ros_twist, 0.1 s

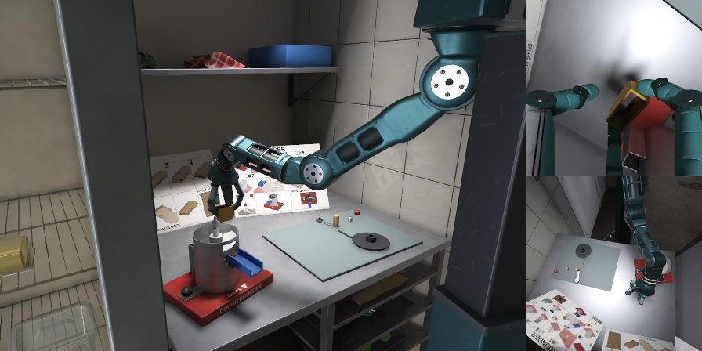R 590 381 168, 19 6 -98, -94 -29 -20, 57, tips 0 -31 150, 35 20 152, -35 20 152. Base. Camera -501 546 601, 92 -26 -29, -27 -96 -1

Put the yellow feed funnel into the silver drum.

twist: {linear: {x: -0.215, y: 0.157, z: 0.071}, angular: {x: 0.07, y: 0.01, z: 0.33}}
gripper: {position: 0.043}
thumb: {thumb_x: 0.000, thumb_y: 0.000, thumb_z: 0.000}
index: {index_x: 0.000, index_y: 0.000, index_z: 0.000}
middle: {middle_x: 0.000, middle_y: 0.000, middle_z: 0.000}
cmd_vel: {linear: {x: 0.000, y: 0.000}, angular: {z: 0.00}}
